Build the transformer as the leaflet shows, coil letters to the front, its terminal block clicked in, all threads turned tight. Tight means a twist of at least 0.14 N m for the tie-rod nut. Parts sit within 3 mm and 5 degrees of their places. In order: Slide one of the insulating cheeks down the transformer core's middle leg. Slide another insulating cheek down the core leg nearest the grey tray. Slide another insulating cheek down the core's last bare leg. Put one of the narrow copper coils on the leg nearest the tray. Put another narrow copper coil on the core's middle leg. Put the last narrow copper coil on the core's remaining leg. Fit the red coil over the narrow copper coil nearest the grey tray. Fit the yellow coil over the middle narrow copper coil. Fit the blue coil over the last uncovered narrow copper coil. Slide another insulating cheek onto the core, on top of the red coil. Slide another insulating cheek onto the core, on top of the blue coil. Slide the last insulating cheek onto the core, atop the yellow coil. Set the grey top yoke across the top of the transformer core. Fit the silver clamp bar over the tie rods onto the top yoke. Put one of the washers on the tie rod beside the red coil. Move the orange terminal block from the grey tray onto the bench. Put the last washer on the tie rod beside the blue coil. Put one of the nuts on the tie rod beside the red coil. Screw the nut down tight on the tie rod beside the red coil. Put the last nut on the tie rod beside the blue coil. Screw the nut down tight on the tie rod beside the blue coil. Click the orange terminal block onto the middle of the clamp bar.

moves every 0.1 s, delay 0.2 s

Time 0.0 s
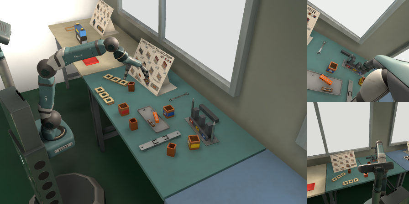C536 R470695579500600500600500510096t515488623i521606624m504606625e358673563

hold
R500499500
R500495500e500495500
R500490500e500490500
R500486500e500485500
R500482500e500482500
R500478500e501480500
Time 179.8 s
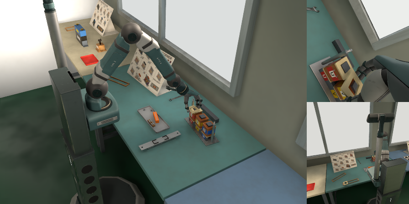C536 R558746569515595474587500549054t515512624i523581626m507581625e472626558

R533506466499506499500
R524508475500505500500
R516509482500503500500
R509507490
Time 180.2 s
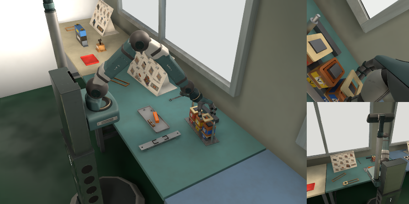C536 R571748556512595472591500541054t515512624i523581626m507581625e479631554

hold
R500500499500500499500
hold
hold
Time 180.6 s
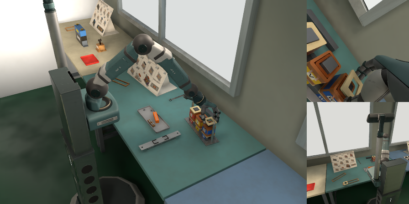C536 R574750552512595472592500539054t515512624i523581626m507581625e483635552

R500502500
R500505500
R500506500
R500506499500501499500
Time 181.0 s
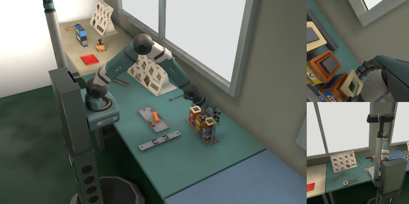C536 R574751552512595472592500539054t515512624i523581626m507581625e483635552

R500506499
R500506500
R500507500500500500500
R500506500
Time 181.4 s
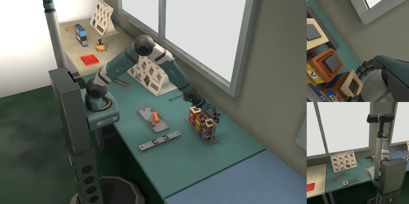C536 R574754552513595472592499538054t515512624i523581626m507581625e484636552

R500503500
hold
hold
R500502501
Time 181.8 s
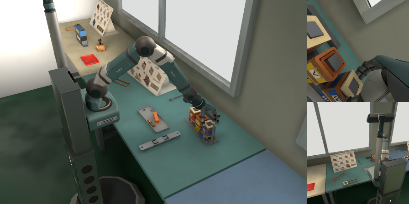C536 R574756552513595472592499538054t515512624i523581626m507581625e485638552

R500503501t501507500i501497500m499497500
R500502500
hold
hold
hold
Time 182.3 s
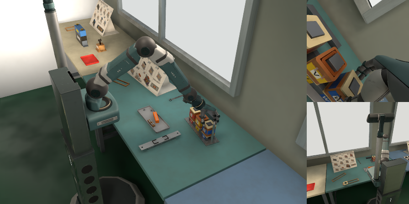C536 R575756552513595472592499538054t515512625i524581626m506581626e486638552

Rt501503500i500498500m500498500
Rt500500499i499500500m500499500
Rt500498500i500502500m500502500
Rt500496500i500504500m500505500
Rt500494501i500507500m500507500
Rt500496500i500505500
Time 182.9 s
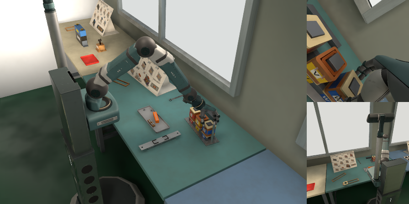C536 R574757552513595472592499538057t516510624i524582626m506582626e486638552

hold
hold
Rm501500500
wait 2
R493486508500498500500t500502500m500499499
R484473518500496500500t500507500i499499500m500497499
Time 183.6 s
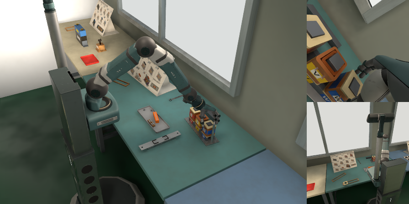C536 R574757552513595472592499538067t515506624i524588626m507588626e486638552

R472470531500494500500t500502500i500501500m500499500
R463474542500492501500t500505500i500498500m500497500
R459477548500490501500t500498500m500499500
R457479550500489501500
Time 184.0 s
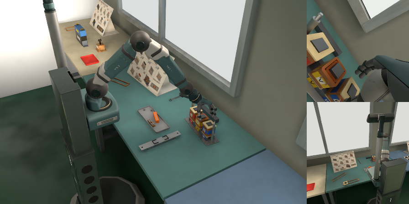C536 R568748559515595472590499543062t516510624i524588626m507586625e478631555

R455483551500488501500m500501500
R455489553501487501500
R455498554501486501500
R454506554501486501500
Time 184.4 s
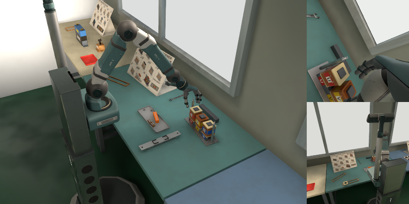C536 R550739580518595475582499557062t515508624i524586626m507585625e463621561

R454511554501485501500
R453512554500484501500
R452513555500484501500
R451513554501484501500
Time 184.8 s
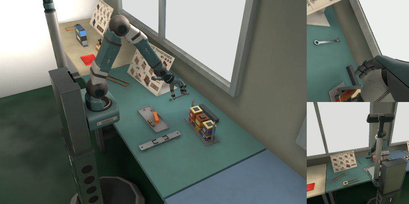C536 R531740602523595480568499573063t515508624i524586626m507586625e455618567

R449513552501483501500
R446512550501483501500
R443512546501483501500
R440513542500483501500
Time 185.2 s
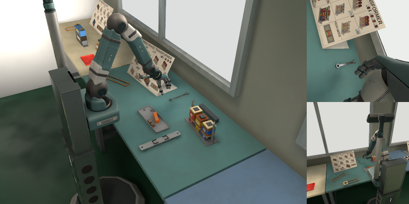C536 R508746626527595486546500589063t515508624i524586626m507586625e450618577

R438513538500483501500
R435513534501482501500
R433513531501482501500
R432513528500482501500
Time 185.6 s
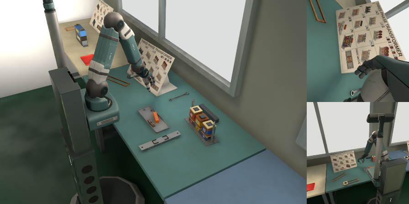C536 R487750640529595492525500597063t515508624i524586626m507586625e446620584

R432512527500482501500
R431513526500482501500
R431513526501482501500
R431513526500483501500
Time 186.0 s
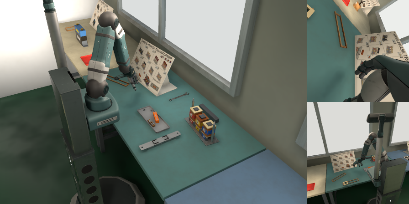C536 R460755652530596500498500600063t515508624i524586626m507586625e437622593

R431512526500483501500
R431512525500483501500
R432512524500484501500
R434512522500486501500
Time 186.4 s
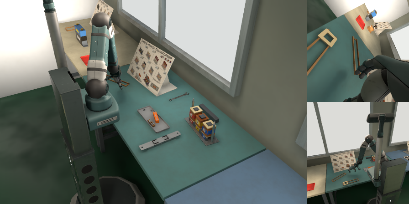C536 R429761664528596508470501595063t515508624i524586626m507586625e423628604

R441512520501488501500
R450512517501490501500
R462513512500492501500
R472513508500495501500
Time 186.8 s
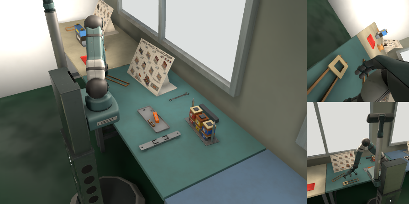C536 R405766674525596514452500587063t515508624i524586626m507586625e412634610

R484509504
R494503501501499500500
R498500500
R499500499500500500500
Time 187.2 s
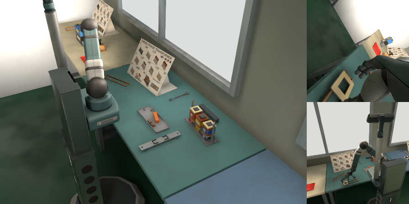C536 R395771677524596515446500584063t515508624i524586626m507586625e409638613

hold
R500501500
R500510501
R499519501
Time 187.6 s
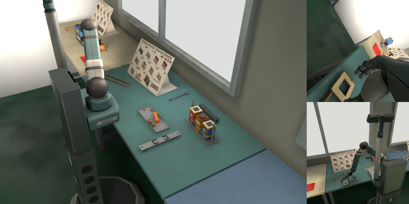C536 R395771677524596515446500584063t515508624i524586626m507586625e408638614

R499521500
R500516499
R500508499
R500503500
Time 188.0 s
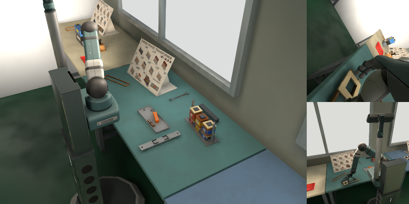C536 R395778677524596515446500584063t515508624i524586626m507586625e407643617

Rt500505500i500491500m500495500
R501502500499500500500i500496500
Ri500496500m500495500
Rt500504500i501496500m500495500
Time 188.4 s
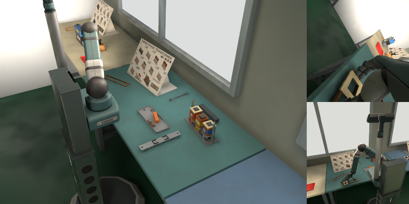C536 R394779677523596516446499584056t516511624i523583626m507583625e407644619

Rt500501500i501500500m500499500
Rt500505500i500498500m500499500
Rt500506500i500497500m500498500
Rt500507500i500496500
Rm500496499
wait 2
R511490495499502500500
R523478491499505500500
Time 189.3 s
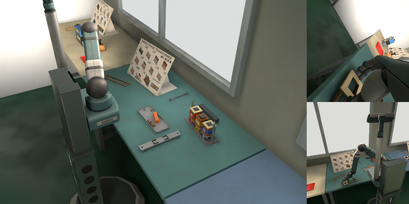C536 R394779677523596516446499584054t515513625i523583626m507581625e407644618

R539475486500508500500t500506499i500495499
R553481481500512500500
R562485478499515500500
R565486477499516500500
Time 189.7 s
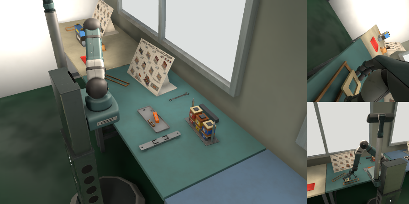C536 R406771672524596513454499589052t515513625i524582625m507579625e412637614

R566486475500517500500
R566487474500518500500
R566487473499518500500
R566487470499518500500
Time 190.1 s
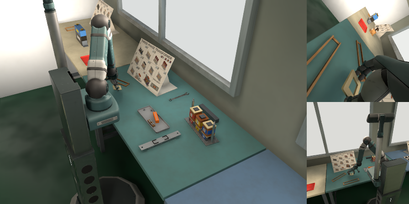C536 R436764661525597506480499598052t515513624i524582625m507579625e429628604

R564486467500519500500
R563486464500519500500t502506500i499495500
R562486462500520500500
R561487460500520500500
